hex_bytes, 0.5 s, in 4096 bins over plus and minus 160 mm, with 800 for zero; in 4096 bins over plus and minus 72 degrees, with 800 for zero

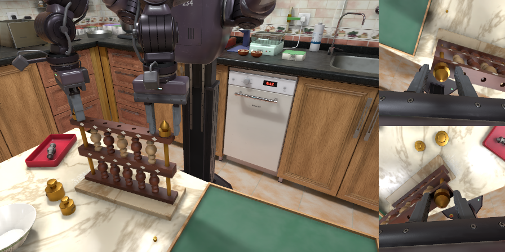R -298 271 565, 0 100 0, -60 1 80, 41. L -59 271 477, 0 100 0, -99 0 16, 46. Base. Camera 512, 0 48 87, 100 1 0

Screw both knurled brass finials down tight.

8027FE7FC7F8806813FFF7FF8007FA8017FE80EFFF800800800
